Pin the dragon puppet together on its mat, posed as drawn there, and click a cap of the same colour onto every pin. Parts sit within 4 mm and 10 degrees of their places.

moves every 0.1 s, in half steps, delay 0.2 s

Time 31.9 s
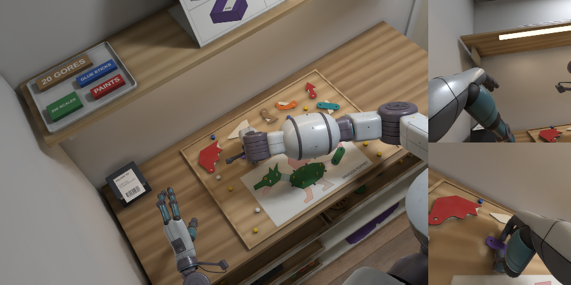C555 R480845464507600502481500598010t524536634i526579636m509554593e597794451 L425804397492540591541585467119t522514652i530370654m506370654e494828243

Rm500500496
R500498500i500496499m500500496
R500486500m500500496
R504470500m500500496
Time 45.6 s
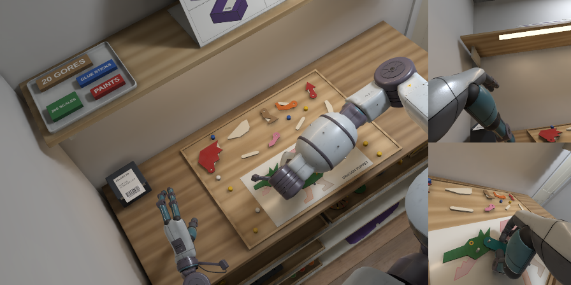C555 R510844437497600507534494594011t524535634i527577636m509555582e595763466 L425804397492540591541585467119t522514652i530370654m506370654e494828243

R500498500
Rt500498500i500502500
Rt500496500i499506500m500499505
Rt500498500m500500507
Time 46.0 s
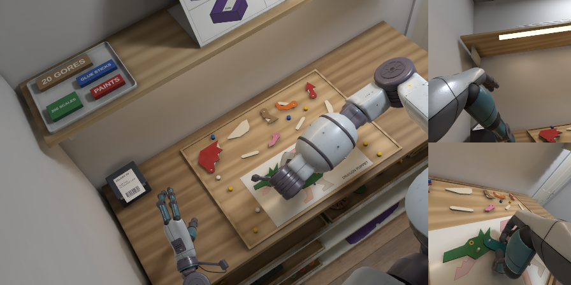C555 R510844437496600507534494594012t524534634i527578636m509555582e595764466 L425804397492540591541585467119t522514652i530370654m506370654e494828243

Rm500500507
R500496500t500501500m500500506
R500482500
R501466506e502476508
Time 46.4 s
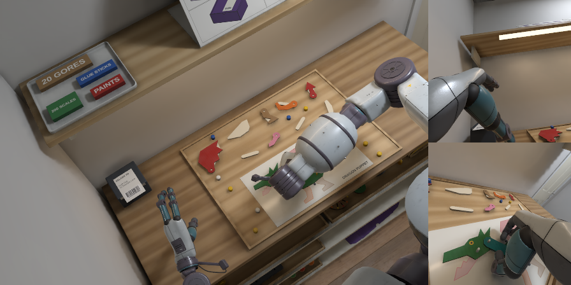C555 R510844437496600507534494594017t524532634i526584636m509555589e595764466 L425804397492540591541585467119t522514652i530370654m506370654e494828243

R507456531501496497500m500500501
R513456562504492495500
R519472588506488494500
R523488602506486494500e558454519
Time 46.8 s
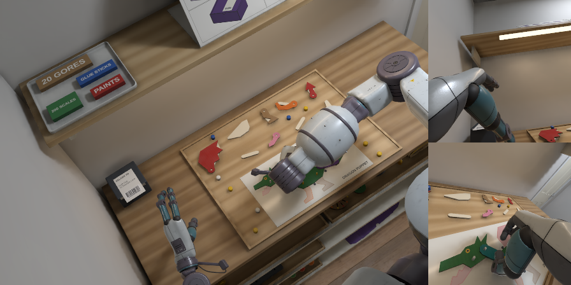C555 R511837441497600508532493594017t524532634i526584636m509554592e597759468 L425804397492539592541585467119t522514652i530370654m506370654e494828243

R526498608505484492500e559456517
R524498609508484493500e556460513
R524500609508486493500e554470510
R524500609508486493500e551472507
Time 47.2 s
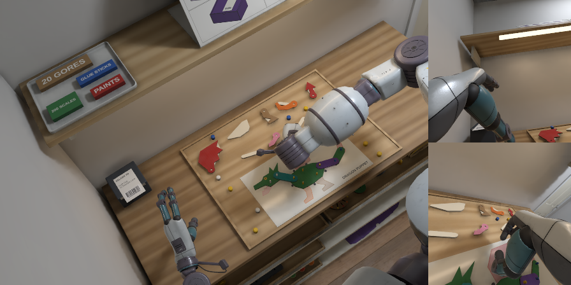C555 R516835463502599512522488597017t524532634i526584636m509554593e608750472 L425804397492540592541585467119t522514652i530370654m506370654e494828243

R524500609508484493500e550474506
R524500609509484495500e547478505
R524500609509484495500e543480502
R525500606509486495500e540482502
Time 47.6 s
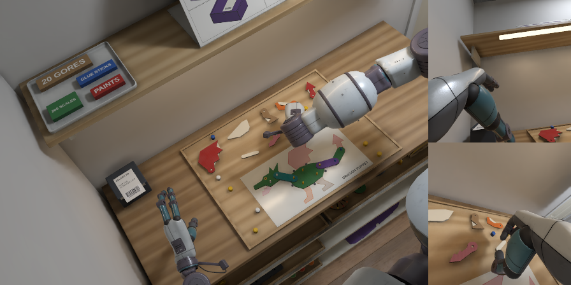C555 R521835486505598517511482598016t524532634i526584636m509554593e618744474 L425804397492540591541585467119t522514652i530370654m506370654e494828243

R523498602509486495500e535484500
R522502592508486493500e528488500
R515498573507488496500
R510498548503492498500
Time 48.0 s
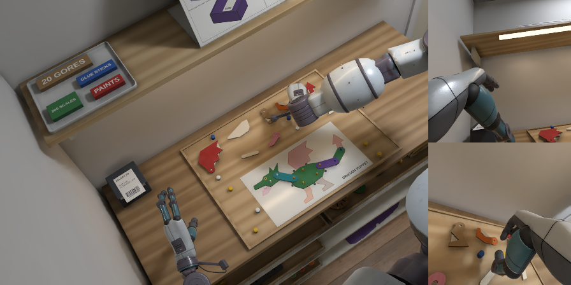C555 R526835508508597523499477597016t524532634i526584636m509554593e626740474 L425805397492540591541585467119t522514652i530370654m506370654e494828243

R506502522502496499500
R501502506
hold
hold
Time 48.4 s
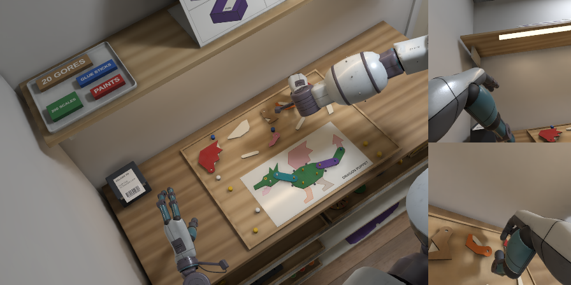C555 R528834517509596525494475597016t524532634i526584636m509554593e629738474 L425804397492540591541585467119t522514652i530370654m506370654e494828243

R493502500
R486506499
R484520500498498501500
R488534500497498502500
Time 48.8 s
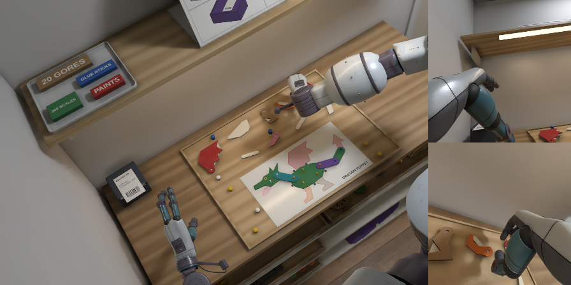C555 R527835517509596525494475597016t524532634i526584636m509554593e629739474 L425804397492540591541585467119t522514652i530370654m506370654e494828243

R496538500e488514500
R500534500e490510499
R501526502
R500516500t500502500i500497500
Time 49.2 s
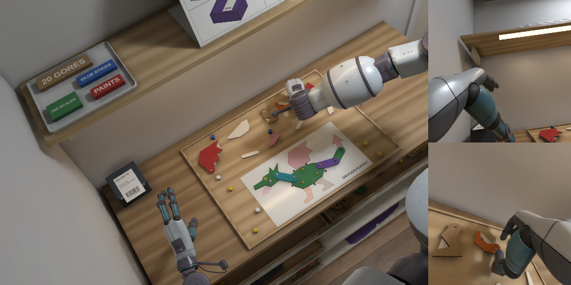C555 R525842517508597524494477597016t524532634i526584636m509554593e626742474 L425805397492540591541585467119t522514652i530370654m506370654e494828243

R499508498t500505500i501494500
R497502499
Ri501494500
Ri501494500
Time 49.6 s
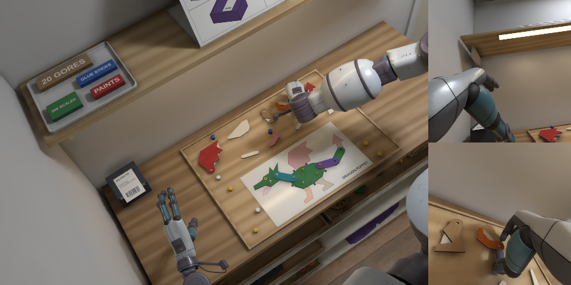C555 R525845517508597524494476597011t524535634i526580636m509554593e625743474 L425804397492540591541585467119t522514652i530370654m506370654e494828243

Rt500497499i500499499
Rt500500498i500497497m500500498
Rm500499496
Rt500503499i500497499
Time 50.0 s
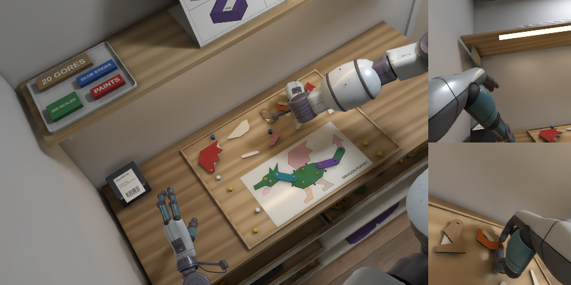C555 R524845517508597524494476597010t524535633i527576636m509554593e625743474 L425804397492540591541585467119t522514652i530370654m506370654e494828243

Rm500500496
R500492500m500500496
R500482500m500500496
R500470496500496500500m500500496
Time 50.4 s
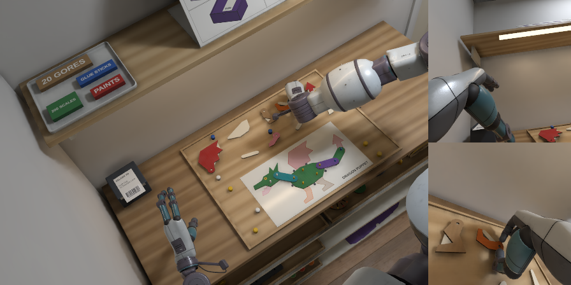C555 R524845517508597524494476597009t524536633i526577635m509554588e625743474 L425804397492540591541585467119t522514652i530370654m506370654e494828243

R501464486499490498500
R501468467496480498500e529474502
R499478447496472498500m500501499e538474501
R498488434495466499500e539482500
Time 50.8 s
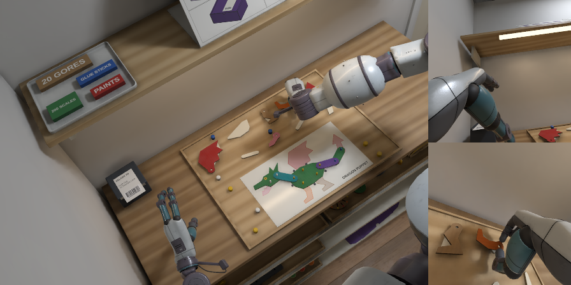C555 R524838515507597524489477597009t524536633i526577636m509554583e628741474 L425804397492540592541585467119t522514652i530370654m506370654e495828243

R498496429494462497500e540486497
R498498429494460497500
R498498429494462497500
R500502428494462497500
